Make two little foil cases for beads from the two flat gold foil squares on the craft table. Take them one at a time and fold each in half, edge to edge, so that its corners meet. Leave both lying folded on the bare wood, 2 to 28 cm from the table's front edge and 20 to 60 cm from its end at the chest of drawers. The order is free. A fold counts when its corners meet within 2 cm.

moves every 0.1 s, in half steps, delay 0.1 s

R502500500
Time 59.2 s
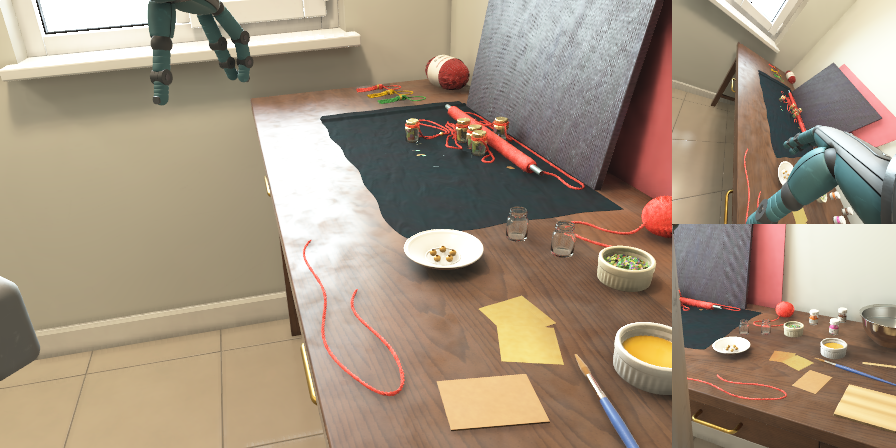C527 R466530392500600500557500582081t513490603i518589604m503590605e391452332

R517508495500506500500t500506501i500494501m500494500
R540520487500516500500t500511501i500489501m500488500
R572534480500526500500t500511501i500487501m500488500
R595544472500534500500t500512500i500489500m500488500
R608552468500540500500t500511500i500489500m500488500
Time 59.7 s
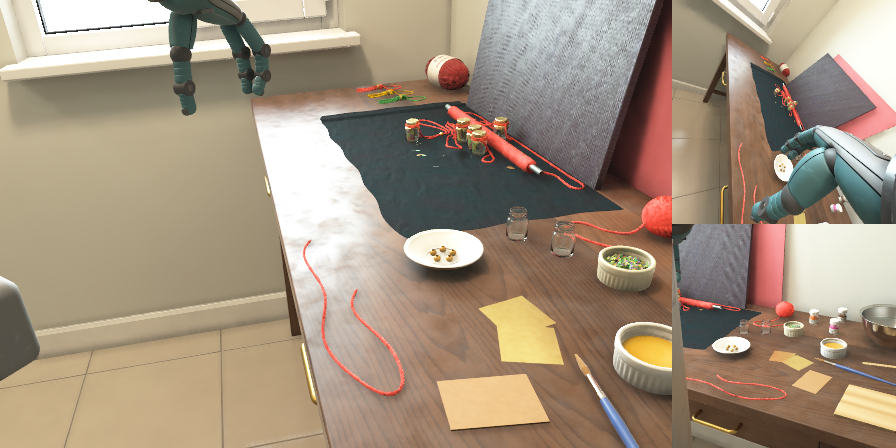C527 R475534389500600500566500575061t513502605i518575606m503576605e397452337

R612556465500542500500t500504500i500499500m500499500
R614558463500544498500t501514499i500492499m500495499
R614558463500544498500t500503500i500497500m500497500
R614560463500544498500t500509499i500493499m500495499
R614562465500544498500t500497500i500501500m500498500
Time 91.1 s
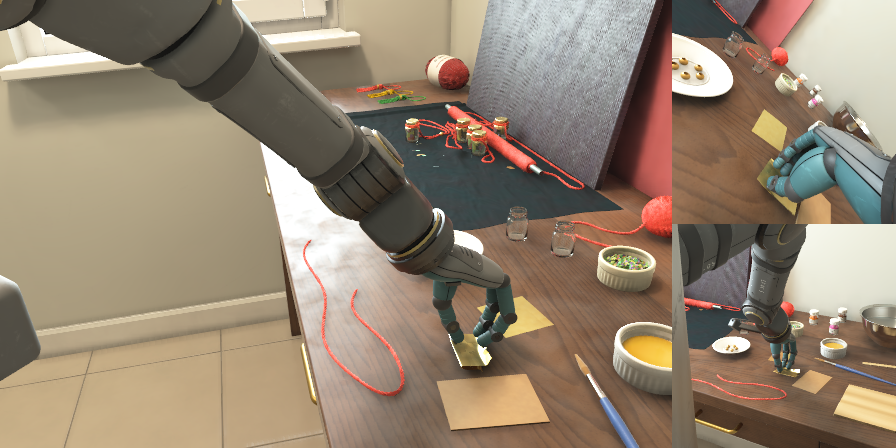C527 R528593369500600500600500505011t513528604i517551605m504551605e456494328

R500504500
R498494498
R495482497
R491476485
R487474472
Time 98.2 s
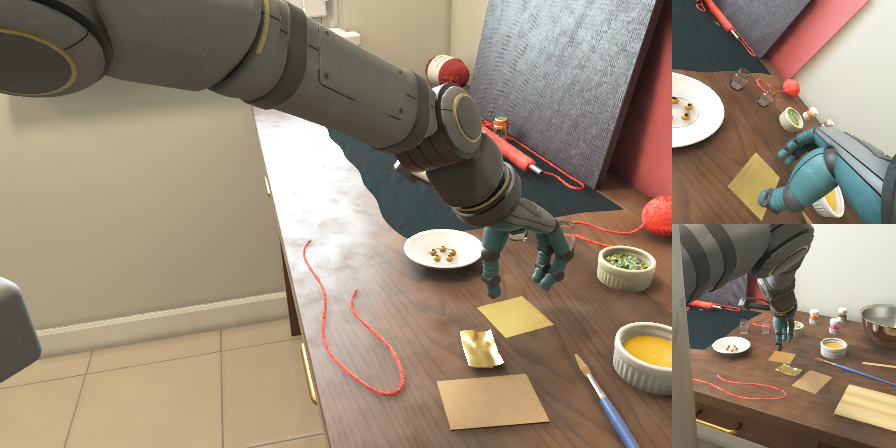C527 R543585380501600500595499531043t513511605i518567605m504567605e460504331

R500500500
hold
hold
R498516500
R498530500500502500500
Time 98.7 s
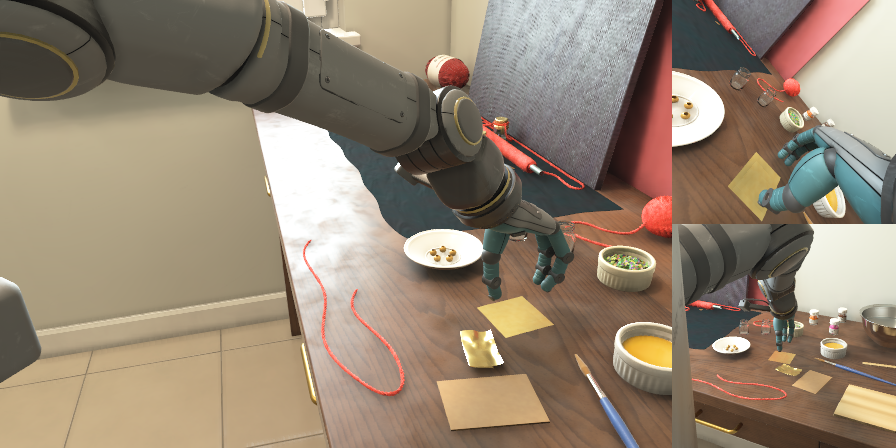C527 R543586380501600500595499531043t513511605i518567605m504567605e460504331

R496538501
R498534502
R498528500
R498524502
hold
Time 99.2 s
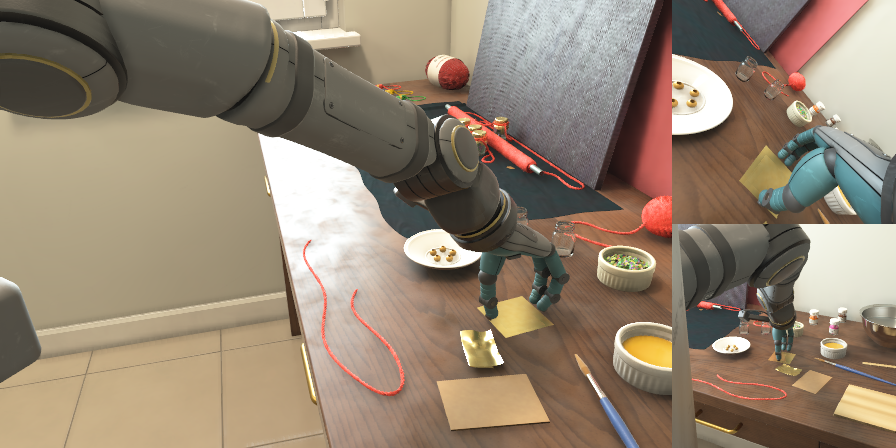C527 R543592380500600500595500530043t513511605i518567605m504567605e461507332

R500508500
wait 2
R500500500
R498494498
hold
R498498498
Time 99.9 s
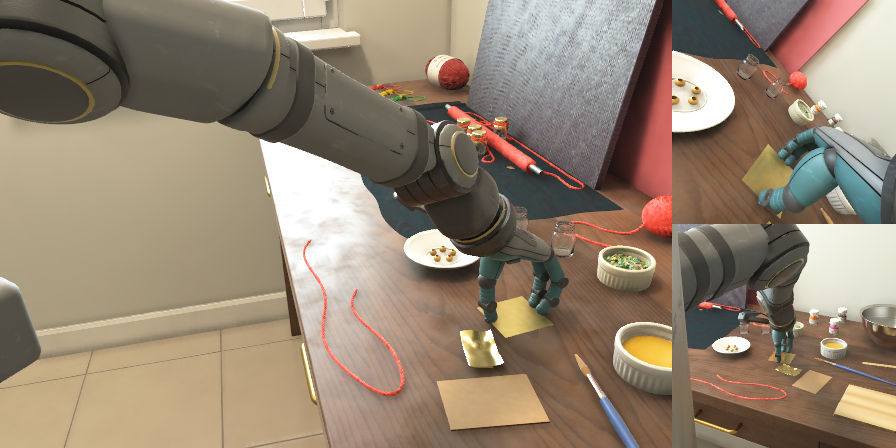C527 R543593380500600500595500530043t513511605i518567605m504567605e461507332

R500504500
R500508500
hold
hold
Rt500501500i500495500m500494500
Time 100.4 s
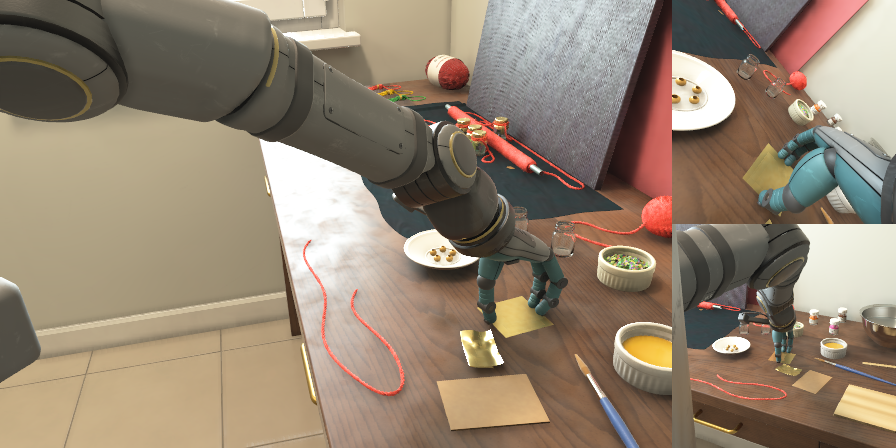C527 R542593380500600500595500530044t513511605i518567605m504567605e461507332

Rt501507500i500490500m500491501
Rt502515500m500491501
Ri500491500m500493500
Ri500492499
Ri500496499
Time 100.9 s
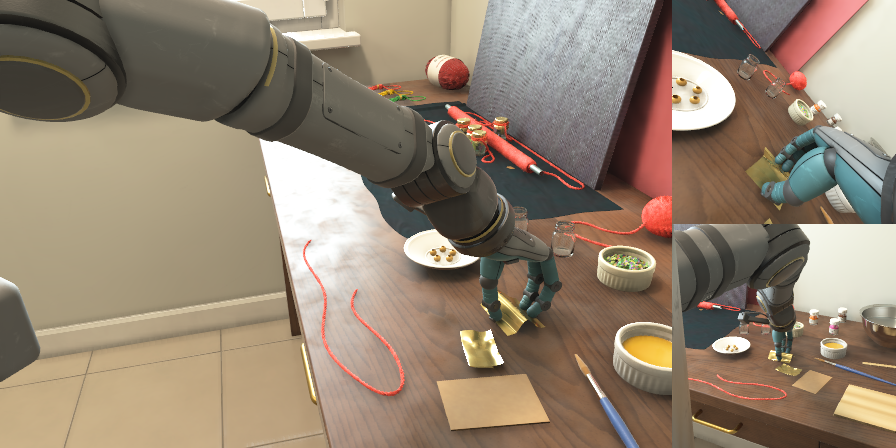C527 R542593380500600500595500530022t514521605i518555605m504556606e461507332

Ri499500500
Ri500502500
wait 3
R503502504
R505498505
R508498513
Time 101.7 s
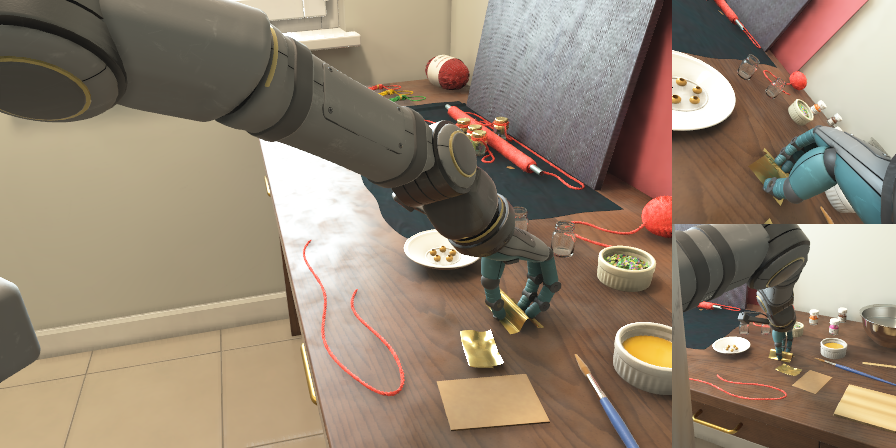C527 R542593380500600500595500530018t514524605i518555605m504556605e461508332

R511498518
R509498517
hold
hold
hold
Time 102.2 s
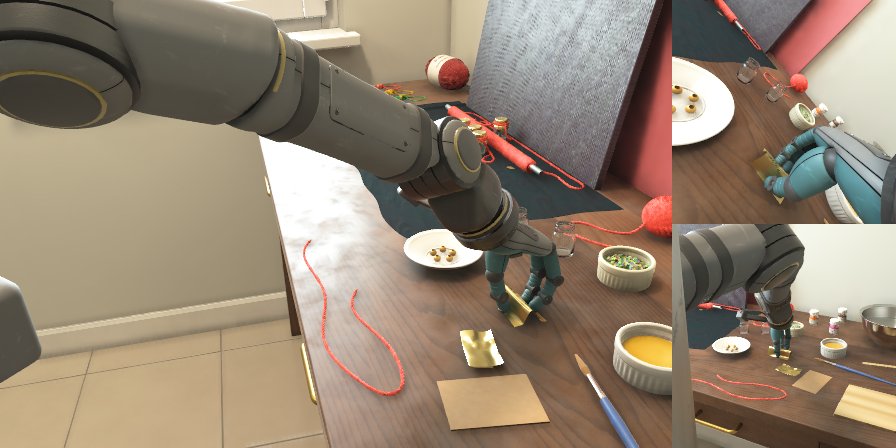C527 R544592382500600500595500530017t515526605i518555605m504556605e461509334

hold
Rt500506500i500493500m500492500
Rt500505500
Ri500493500
Ri500497500
hold
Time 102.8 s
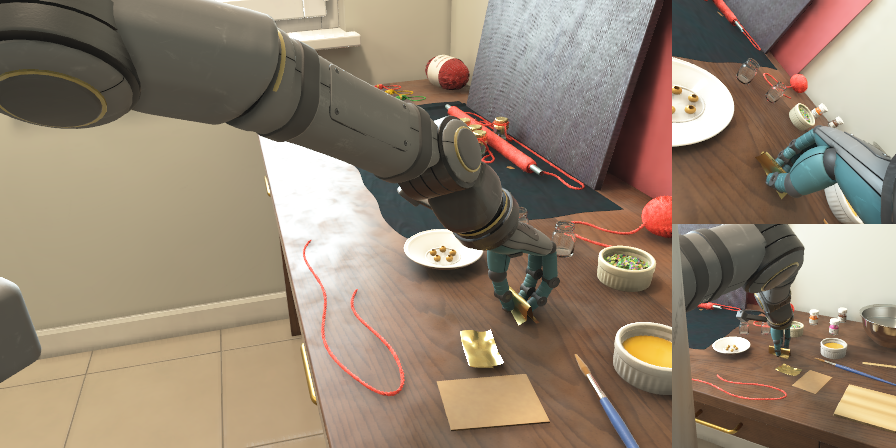C527 R544592382500600500595499530005t515531605i518548605m504548605e461509334

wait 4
Rt499488500i499490496m501488493
hold
Rt499488500i500492496m500490494
Ri500496497m499495495
Rm499497496
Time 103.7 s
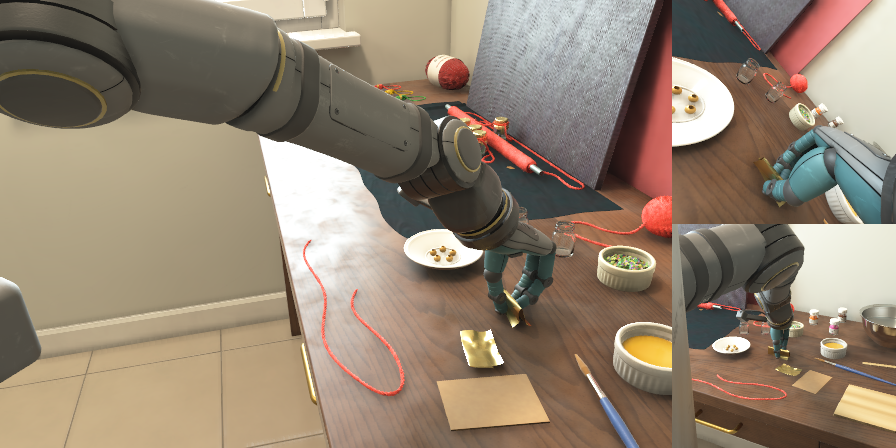C527 R544592382500600500595500530005t514519605i517537601m505536598e461509334

Ri500498497m500498496
Ri500498497m500498496
Ri500497497m500498496
Ri500497497m500499496
Ri499497496m500499496
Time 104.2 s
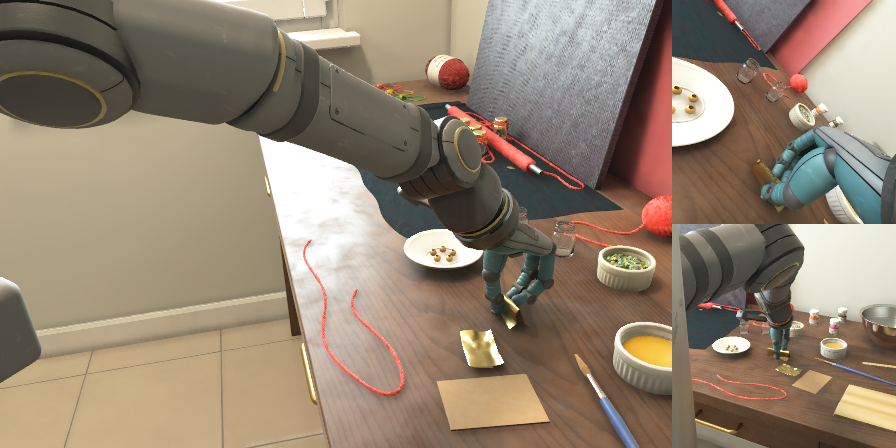C527 R544592382500600500595499530004t513517605i517534597m504532592e461509334

hold
Ri500498497
Ri500499497
hold
hold
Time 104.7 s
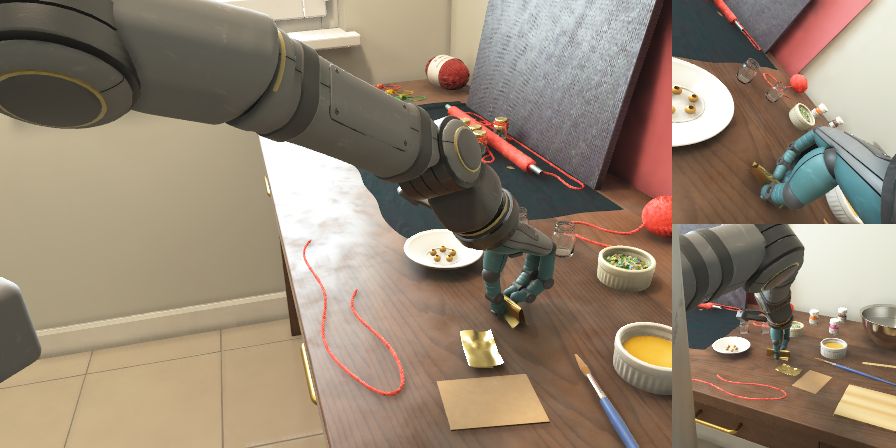C527 R544592382500600500595499530002t513517605i517530591m504531588e461509334

hold
Rt501506500
hold
hold
hold
hold
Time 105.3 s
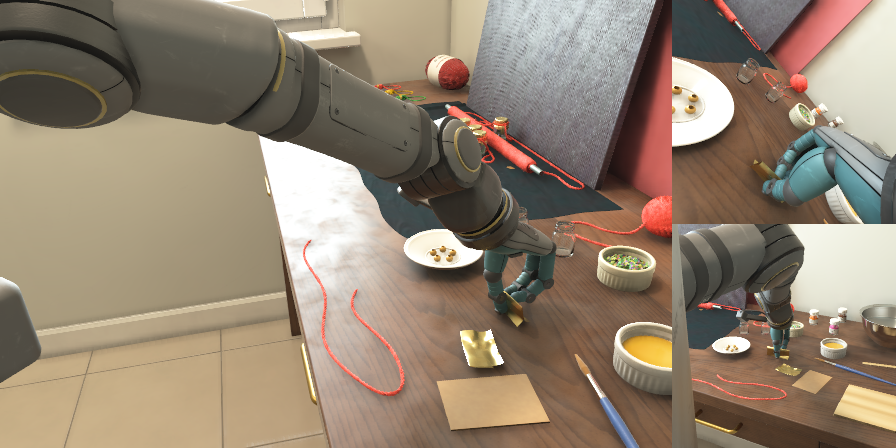C527 R544592382500600500595499530000t514522605i516530590m504531588e461509334

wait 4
Rt498487500
Rt497482500
hold
hold
hold
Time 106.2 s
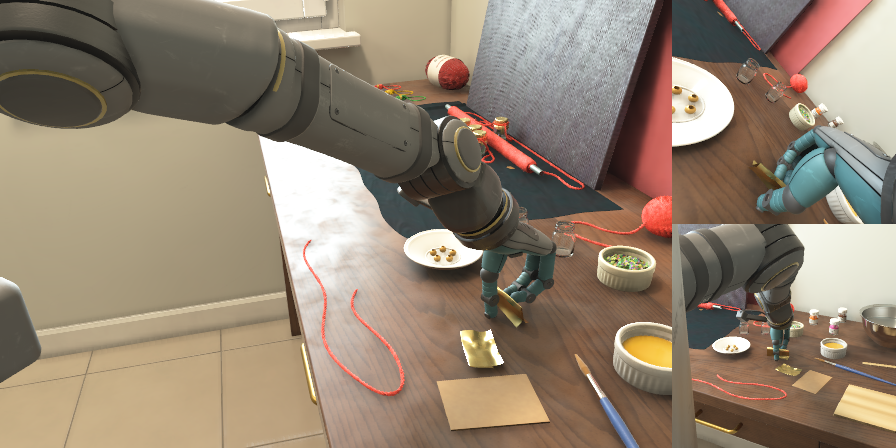C527 R544592382500600500595499530013t512506605i516530590m504531588e461509334

hold
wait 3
R494500499
R485498496
R479494493
R475488494
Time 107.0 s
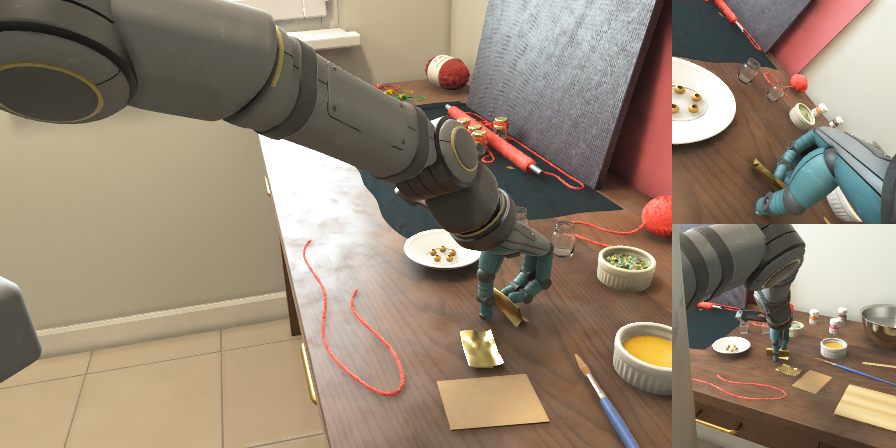C527 R542592382501600500595499530014t511504605i516530590m504531588e461507334

R476480500
R479472506
R483472509
R489476510
R495486507
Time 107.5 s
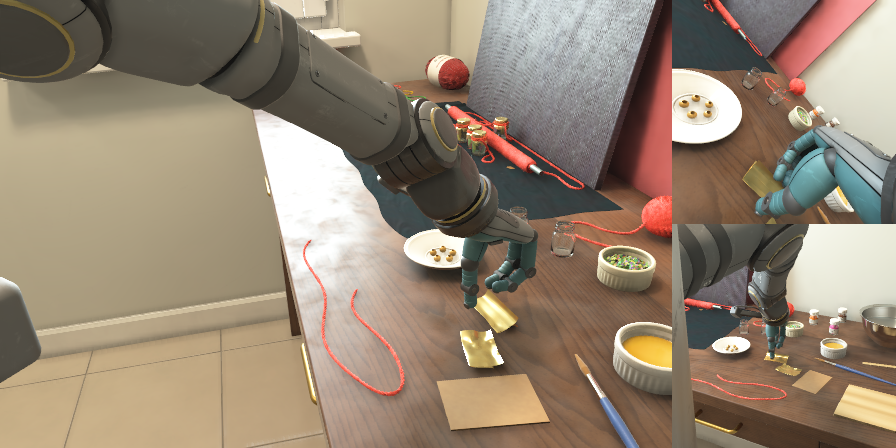C527 R538588382501600500595499530014t511504605i516530590m504531588e459501332

hold
hold
hold
R493500507t501517499i501516512m500514514
R486502512500498500500t501523500i501521516m499517517
R484504515t501522499i501517512
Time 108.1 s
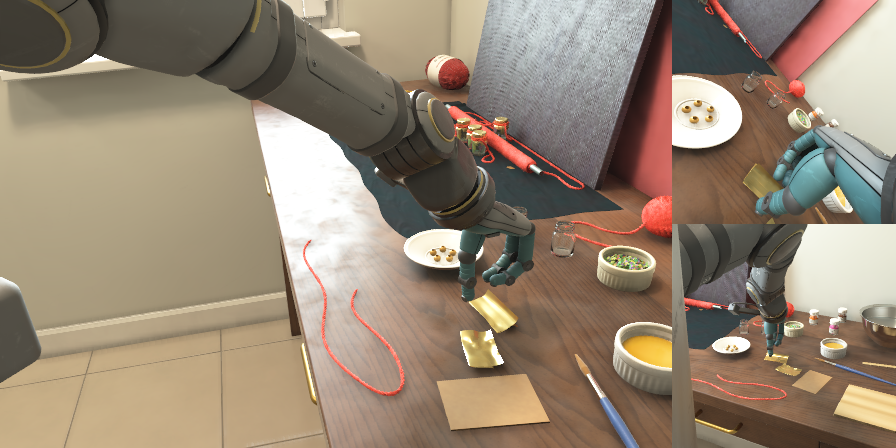C527 R538587383501600500595499530013t512512605i517538598m504538597e459500333

R486508510t501512500i500506504
R493516507t501506499m500501501
R499524504t501507498i500495499m500499499
R505530503t500502500i500499500m500501500
R509532503m500501500
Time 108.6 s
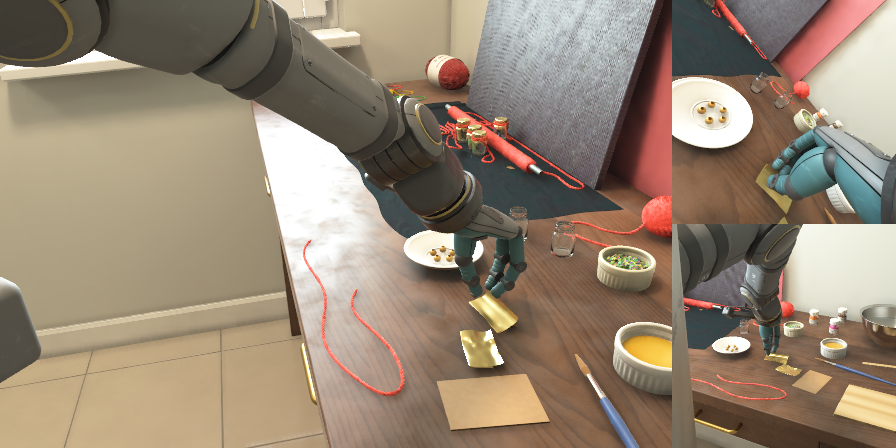C527 R536590385501600500595500531003t513531604i518547605m503547605e459501334

R507524503
R504512501i500501500
R501492496
R502480488
R507476468
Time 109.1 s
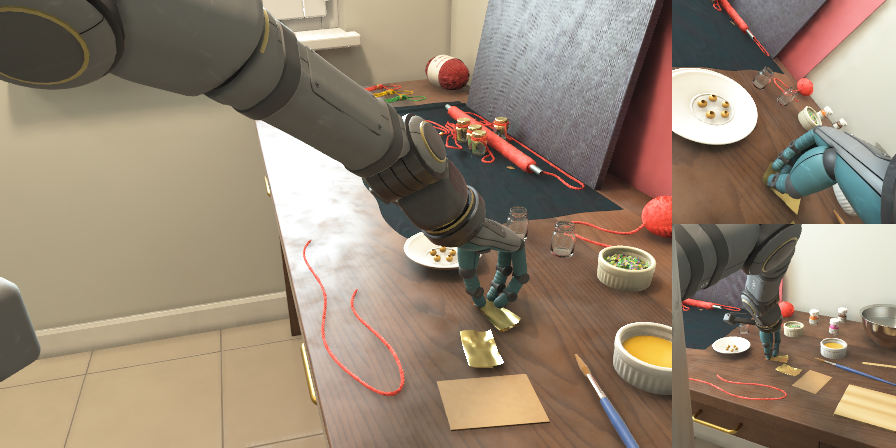C527 R537592385500600500595500531006t513530605i518548605m503549605e460503334

R512484451
R513506455
R513524469
R508524487
hold
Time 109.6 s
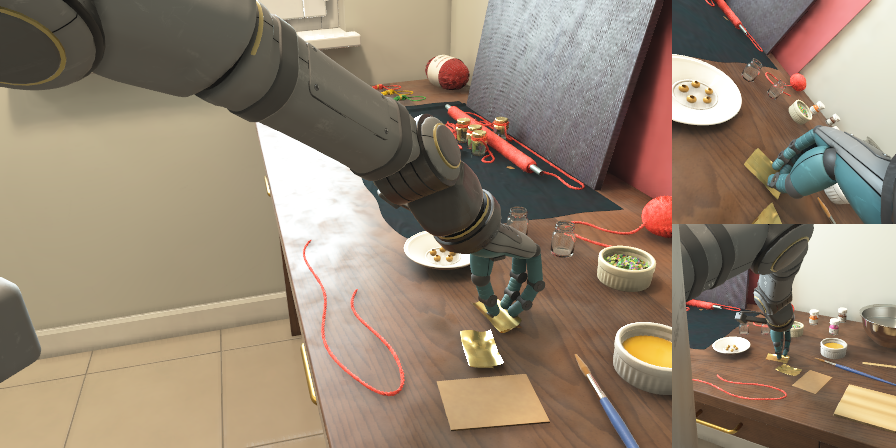C527 R539592378500600500595500531006t513530605i518548605m503549605e460504331

R500494500
R501482504
R504468510t499499500
R505460515
R502470512
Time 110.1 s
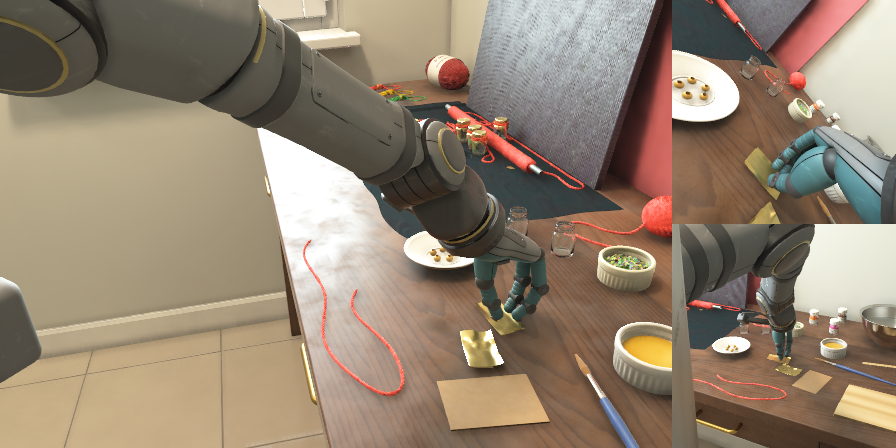C527 R540590378501600500595499531006t513530605i518548605m503549605e459502330

hold
hold
R500498502
hold
hold
R498470500t500495500i500506500m500506500
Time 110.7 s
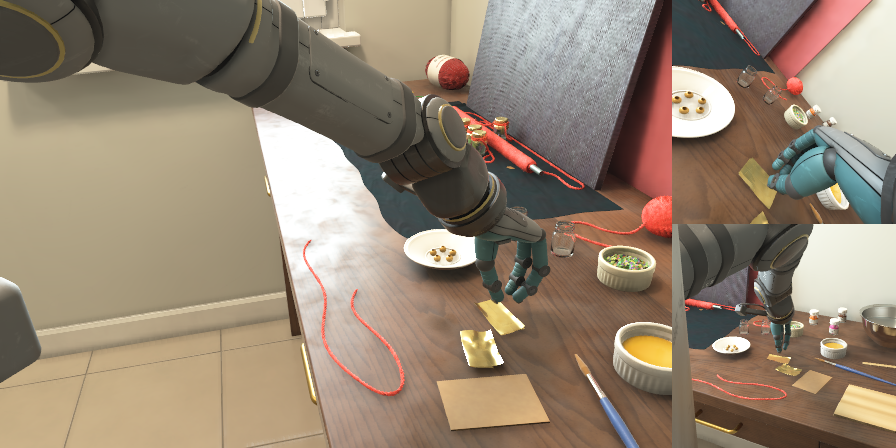C527 R540587380501600500595499531006t512530605i518548605m503549605e459501331

R491438497t500489500i500512500m500511500
R479404493t500484500i500516500m500515500
R462388492t500482499i500517500m500516500
R443388485t500482500i500518500m500518500
R426394482t500482500i500517500m500518500
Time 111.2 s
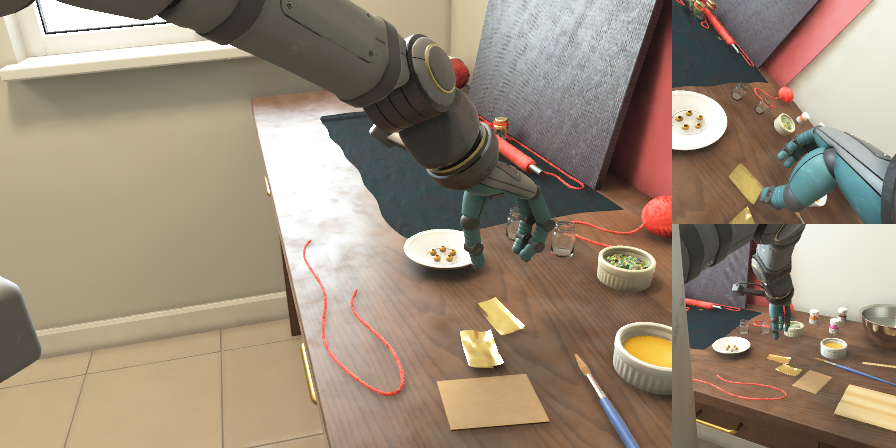C527 R535570378501600500595499530048t512509605i518570605m503569605e453489326

R413412478t501484500i500515500m500519500
R409428478t501486498i500511499m500514500
R418450479
R433466485i500504499
R456482489
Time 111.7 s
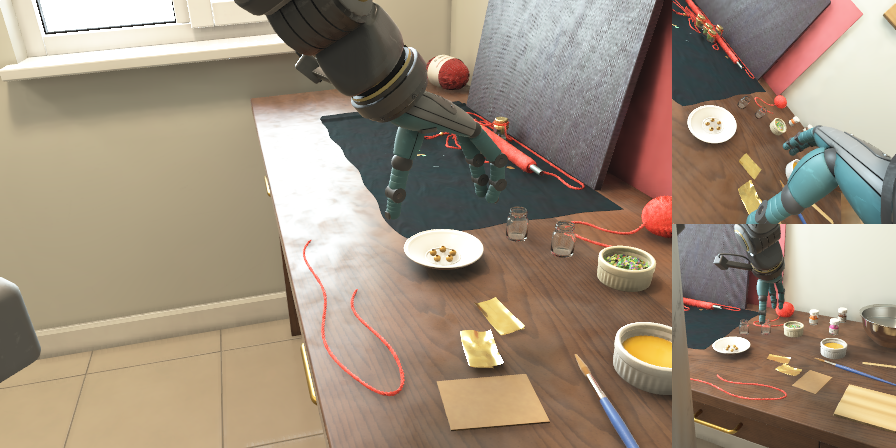C527 R518555374501600500595499531081t513490603i518587605m503589605e439472321

hold
Ri500501500
hold
hold
hold
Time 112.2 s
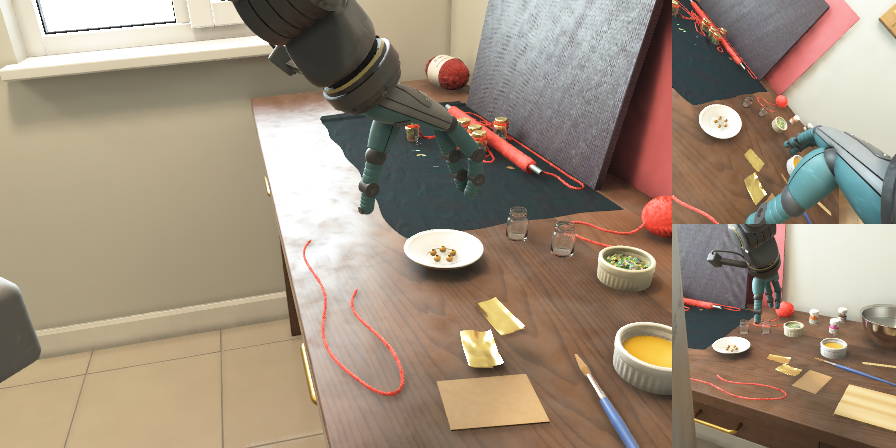C527 R516554373501600500595499531081t513490603i518590604m503589605e436470321

hold
hold
hold
hold
hold
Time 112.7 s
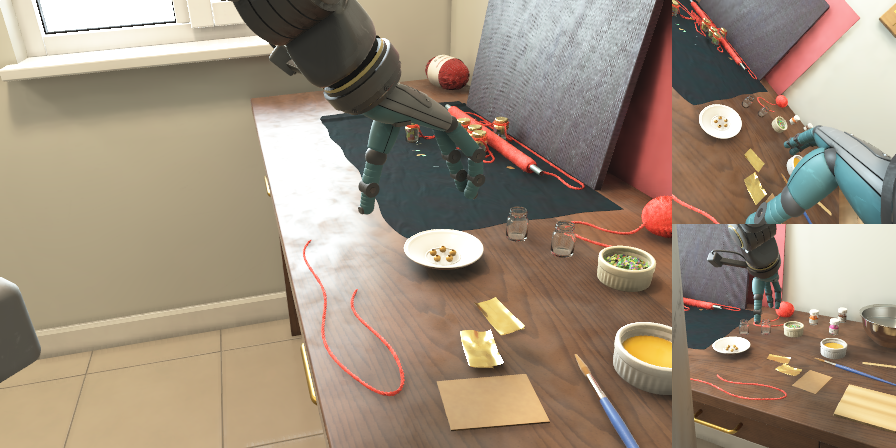C527 R516554373501600500595499531081t513490603i518589604m503589605e437470321

hold
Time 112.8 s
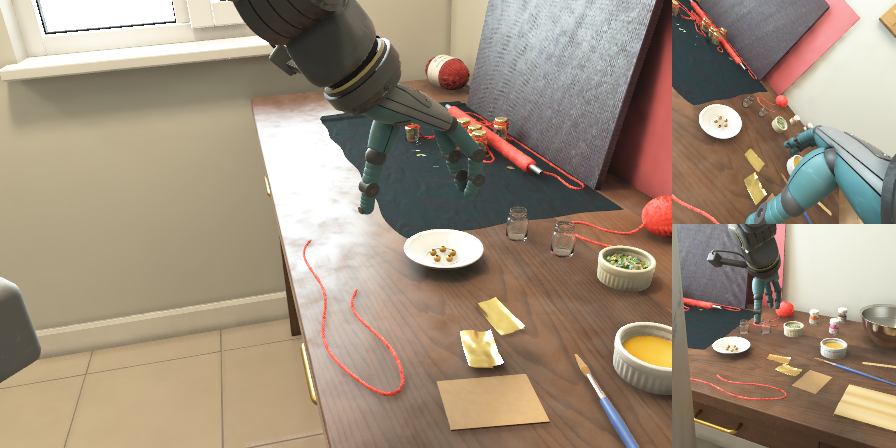C527 R516554373501600500595499531081t513490603i518589604m503589605e437470321

hold
hold
hold
hold
hold
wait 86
done
